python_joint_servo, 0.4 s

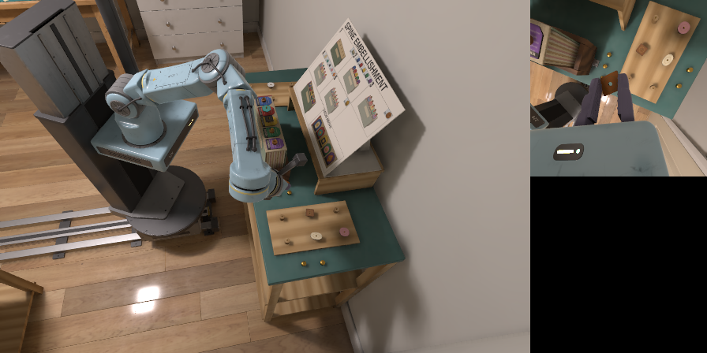R joints -3 60 -72 75 -43 -131 -74, 652 -192 996, 34 54 -77, 85 -53 0, 24. Torso joints 461. Base. Camera 699 -619 1670, -13 54 -83, 96 29 4
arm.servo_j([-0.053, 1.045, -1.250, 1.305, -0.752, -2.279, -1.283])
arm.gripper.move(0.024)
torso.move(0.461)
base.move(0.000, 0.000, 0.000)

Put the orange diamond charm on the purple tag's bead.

arm.servo_j([-0.288, 0.970, -1.351, 1.582, -0.791, -2.332, -1.394])
arm.gripper.move(0.014)
torso.move(0.462)
